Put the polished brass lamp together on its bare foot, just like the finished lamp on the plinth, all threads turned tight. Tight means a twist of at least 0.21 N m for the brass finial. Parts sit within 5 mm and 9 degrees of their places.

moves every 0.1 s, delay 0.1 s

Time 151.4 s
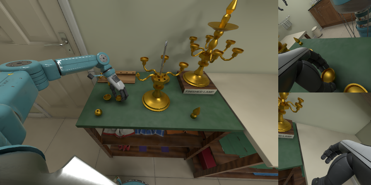C546 R614550274491599510576500565053t515513624i524580625m506580625e629530192 L472616349498600492414502551037t515479624i524428625m507427625e409554317

L500500500
hold
Li499508498
hold
L500495500
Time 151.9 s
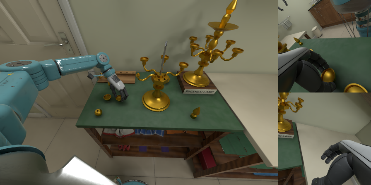C546 R614550274491599510576500565053t515513624i524580625m506580625e629530192 L472616349498600492414502551036t515479624i524428625m506428625e409554317

L500485500
L500477501500498500500
L501474501499495500500
L504470502499491500500
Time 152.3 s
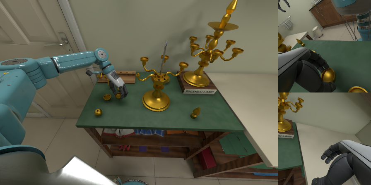C546 R614550274491599510576500565053t515513624i524580625m506580625e629530192 L472610349498600491413502549036t515479624i524428625m506428625e408552317

L508462504499486499500e492484497
L511457505499483499500e493483497
L512454506499482499500e495483498
L515454507499481499500
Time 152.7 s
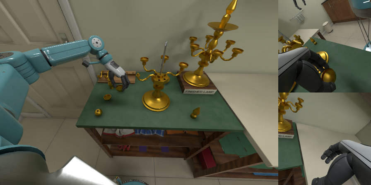C546 R614550275491599510576500565053t515513624i524580625m506580625e629530192 L475594351501599490405504531036t515479624i524428625m506428625e405547316

L517456507499481499500
L519458507499482499500
L522459505499482499500
L525461504499482499500
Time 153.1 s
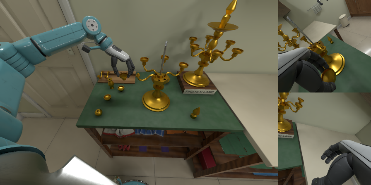C546 R614551275491599510576500565053t515513624i524580625m506580625e629530192 L483576354504599489400505504036t515479624i524428625m506428625e405541316

L528462502499482498500e511482506
L526467501499484498500
L521475500499487499500
L514485499499492499500
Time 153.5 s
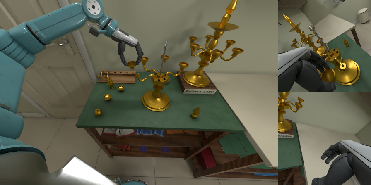C546 R614550275491599510576500565053t515513624i524580625m506580625e629530192 L494561355509599489402506480036t515479624i524428625m506428625e409534318

hold
L501498500
L500500501501500500500
L500500500
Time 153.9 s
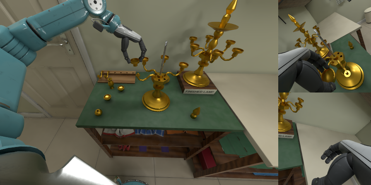C546 R614550275491599510576500565053t515513624i524580625m506580625e629530192 L496558355510599489403507475036t515479624i524428625m506428625e410532319

hold
L500500499
L502500491499500500500
L505501482
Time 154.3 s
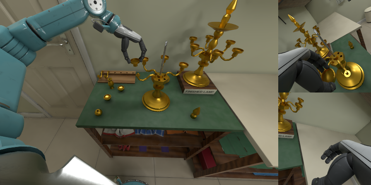C546 R614550275491599510576500565053t515513624i524580625m506580625e629530192 L496558354510599490403507475036t515479624i524428625m506428625e410532318

L507501477499500501500
L506502478
L504505485
L502508493499500500500
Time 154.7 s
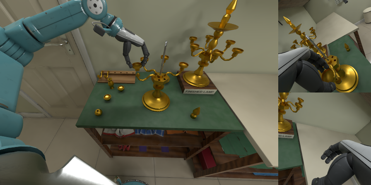C546 R614550275491599510576500565053t515513624i524580625m506580625e629530192 L499559346509599489403506475036t515479624i524428625m506428625e409532318

L501509498
L501508499
L500508499
L500508500
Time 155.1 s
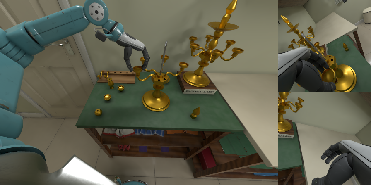C546 R614550275491599510576500565053t515513624i524580625m506580625e629530192 L499563344509599488403506475036t515479624i524428625m506428625e408533317

hold
L500501500
hold
hold
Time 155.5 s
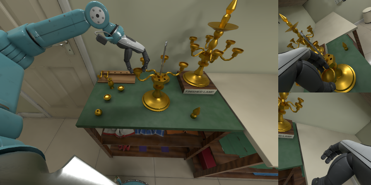C546 R614550275491599510576500565053t515513624i524580625m506580625e629530192 L499564344509599488403506475036t515479624i524428625m506428625e408534317

hold
Lt500492499i500504500m500504499
Lt501500500i500501500m500501500
Lt500501500i500499500m500499500
Lt500501500i500498500m500498500
Lt500501500i500497500m500497500
Lt500502500i500497500m500497500
Lt500508500i500492500m500492500
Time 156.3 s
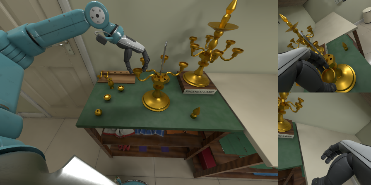C546 R614550275491599510576500565053t515513624i524580625m506580625e629530192 L499564344509599488403506475041t516482625i524426626m506426626e408534317

hold
Lt500505500
hold
Li500499500
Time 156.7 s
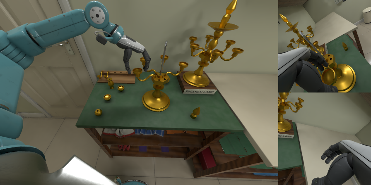C546 R614550275491599510576500565053t515513624i524580625m506580625e629530192 L499564344509599488403506475056t515489625i524418626m506418626e408534317

hold
L500494501
L499483502
L497476503t500494500i500506500m500506500e503487500
L497476504t500489500i500511500m500512500e503488500
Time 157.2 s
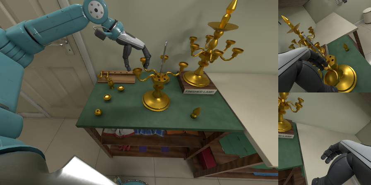C546 R614550275491599510576500565053t515513624i524580625m506580625e629530192 L499560345509599488403506475056t515489625i524418626m506418626e408533317

L493483508502502501500t500488500i500512500m500513500
L486494515504505501500t500489500m501506500
L477504525506507502500t500496500i500506500m500506500
L469510533508508502500t500496500
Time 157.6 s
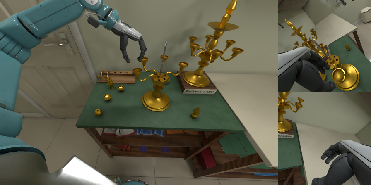C546 R614550275491599510576500565053t515513624i524580625m506580625e629530192 L494555350507599491402505480031t515476625i524431626m506430626e409530317

L466514537510509502500t500497499i500503499m500503499
L465519538511509502500t500491498i499505499m500505498
L466524536512508502500t500499500i500501500m500500499e493508497
L468530532513507502500i500499500m500499500e490508494
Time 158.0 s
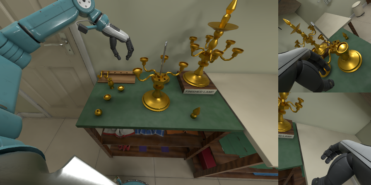C546 R614550275491599510576500565053t515513624i524580625m506580625e629530192 L480561365505600504400505493019t516470624i524436625m506436625e406534317

L468533529514506502500
L468536527515505501500i500499500
L467538525515504501500
L467537525516503501500
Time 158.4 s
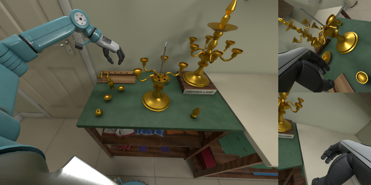C546 R614551275491599510576500565053t515513624i524580625m506580625e629530192 L467576378504597524400504502024t515473625i524434625m506434625e402539314

L467536525517501501500
L466536525517500501500
L466536525517500501500
L467535526517500500500
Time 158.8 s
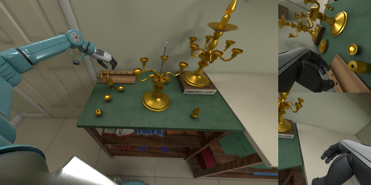C546 R614551275491599510576500565053t515513624i524580625m506580625e629530192 L453591390503589546400501504024t515473625i524434625m506434625e396545309

L473530524516500500500
L481524518513499501500
L490515511509499501500
L496507505
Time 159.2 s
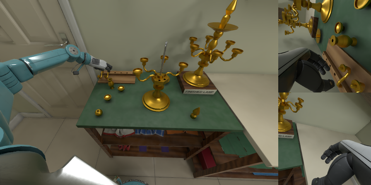C546 R614551275491599510576500565053t515513624i524580625m506580625e629530192 L443602399502578562400500504024t515473625i524434625m506434625e394550307

hold
L500499500
hold
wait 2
L501508507e507502507
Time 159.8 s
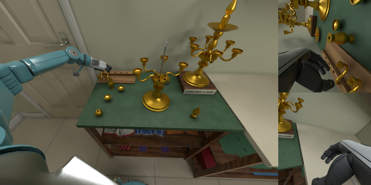C546 R614551275491599510576500565053t515513624i524580625m506580625e629530192 L442603400502577564400500504024t515473625i524434625m506434625e394551307

L502516513500501500500e514507512
L502519516e518511514
L501517514t500497499i500502500m500502500e517511512
L501514511t500496499i500501500m500501500
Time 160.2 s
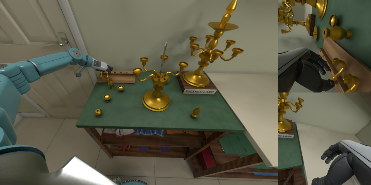C546 R614550275491599510576500565053t515513624i524580625m506580625e629530191 L443607404503577564400500505024t515473625i524434625m506434625e399553310

L501512509t500492498i500502499m500502499
L500507506t500501500i500499500m500499500
Lt500498500i500502500m500501500
L500500500t500494498i499504499m500503499
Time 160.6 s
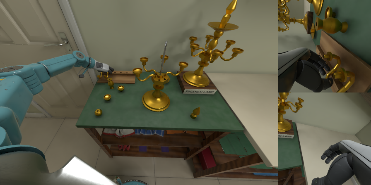C546 R614550275491599510576500565053t515513624i524580625m506580625e629530192 L443612408503577564400500505017t516467623i524436625m506435624e404556313

Lt500501501i500500501m500501501
Lt500499501i500503501m500503501
Lm500503501
Lt500497501i500506500m500505500
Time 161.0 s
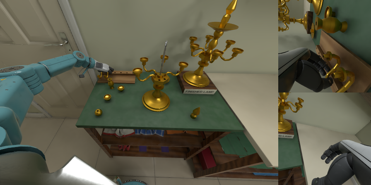C546 R614550275491599510576500565053t515513624i524580625m506580625e629530192 L443612408503577564400500505015t515467624i524437626m506437625e404556314

Lt500496500i500506500m500505500
Lt500495500i500506500m500505500
Lt500495500i500506500m500505500
Lt499500500i500504500m500503500
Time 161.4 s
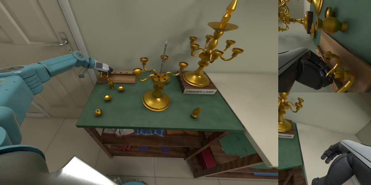C546 R614550275491599510576500565053t515513624i524580625m506580625e629530192 L443612408503577564400500505006t515464625i524444626m506443626e404556314

Lt500495498i499504498m500502499
Lt501489496i499505497m500503497
Lt502484495i498506497m500505497
Lt501486495
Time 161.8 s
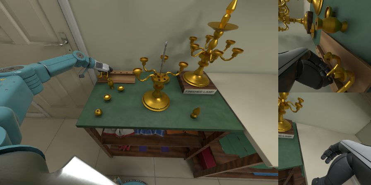C546 R614550275491599510576500565053t515513624i524580625m506580625e629530192 L443612408503577564400500504004t515464625i524446626m506444625e404556314

Li498507498m499506498
hold
hold
L500491500
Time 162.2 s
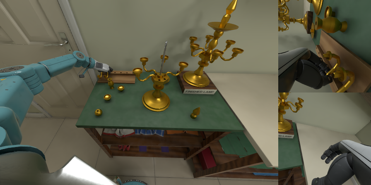C546 R614550275491599510576500565053t515513624i524580625m506580625e629530192 L443612408503577564400500505002t515462624i523445626m506444625e404556314

L500481500
L500474500
L502473498499501499500
L509473491498502498500
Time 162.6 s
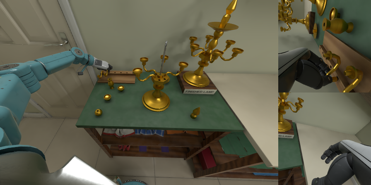C546 R614550275491599510576500565053t515513624i524580625m506580625e629530192 L443606408503577564400500505002t515462624i523445626m506444625e403554313

L518473482497504497500
L525470474495505496500
L530466470494506496500e489484493
L533464469494506496500
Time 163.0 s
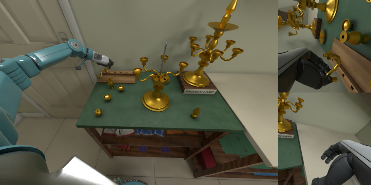C546 R614550275491599510576500565053t515513624i524580625m506580625e629530192 L450594401509579560401504509002t515462624i523445626m506444625e398549311

L533464468495505496500
L533464468495505496500
L533464468495505497500
L534465468495505497500
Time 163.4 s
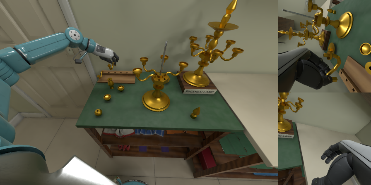C546 R614550274491599510576500565053t515513624i524580625m506580625e629530192 L464580388517583554402510516002t515462624i523445626m506444625e395544308

L535466468495504497500
L535467468495503497500e505489504
L536468467495503497500e506488505
L537470466495503498500e509489507
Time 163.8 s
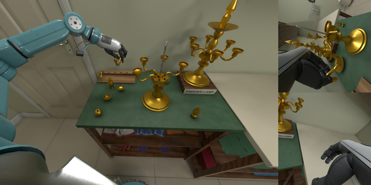C546 R614550275491599510576500565053t515513624i524580625m506580625e629530192 L478566374523585547403515521002t515462624i523445626m506444625e396540309

L538473466495503498500e512489509
L540476465496503498500
L541482464496502497500
L543492464496501497500
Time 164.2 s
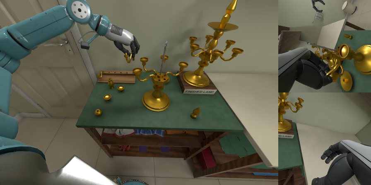C546 R614550275491599510576500565053t515513624i524580625m506580625e629530192 L494554360527587541405519523002t515462624i523446626m506444625e401535313

L543503465496501498500
L541516468496501498500
L537526472497501498500e517502510
L528528479497500498500
